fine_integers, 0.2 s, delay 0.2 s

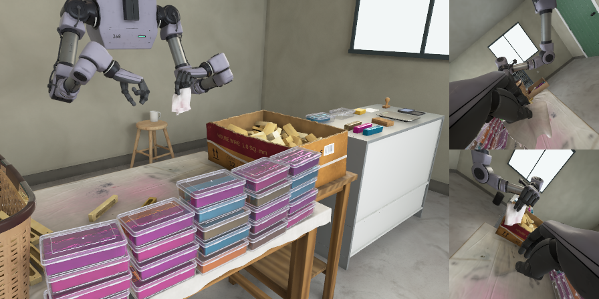R 460 -161 332, 3 20 -98, 17 96 20, 14, tips 15 32 124, 22 61 125, 5 61 125, -11 40 66, -27 37 60. L 409 51 342, -4 -50 -86, 8 86 -51, 0, tips 15 -37 126, 21 -52 126, 5 -49 127, -12 -43 56, -28 -40 51. Base. Camera 1663 -725 589, -73 60 -32, 63 78 2
45975,-16143,33174,2694,30964,3200,1418,1490,3213,12411,2172,6135,12529,500,6127,12478,-1130,4006,6634,-2695,3720,5955,40946,5088,34222,-1303,-30121,8168,0,1527,-3692,12598,2079,-5172,12584,500,-4933,12691,-1177,-4287,5585,-2776,-4019,5061,0,0,0

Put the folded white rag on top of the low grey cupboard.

46010,-16037,33180,2694,30964,3207,1428,1490,3145,12453,2163,6142,12527,500,6189,12477,-1131,3999,6635,-2714,3709,5955,40978,5199,34249,-1302,-30122,8158,0,1625,-5528,11997,1981,-4391,12287,500,-4061,12245,-1158,-4293,5579,-2740,-3962,5103,1448,10212,-29
